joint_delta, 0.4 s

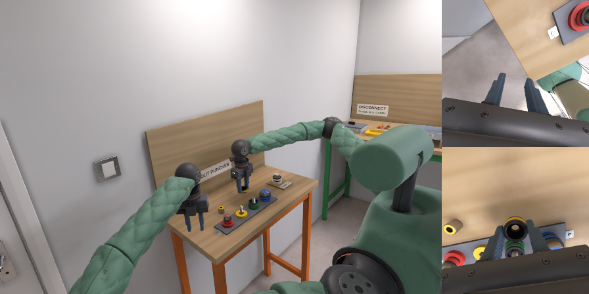R joints 109 39 -99 110 -76 88 -111, 705 -92 68, 0 0 -100, 2 -100 0, 39. L joints 107 62 -89 125 -74 98 -158, 597 271 107, 0 0 -100, -68 -74 1, 35. Torso joints 483. Base. Camera -60 674 673, 72 -61 -33, -67 -74 -9

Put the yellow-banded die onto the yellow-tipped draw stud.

R518438525541532494602490 L501499500500500501501500 B500500500
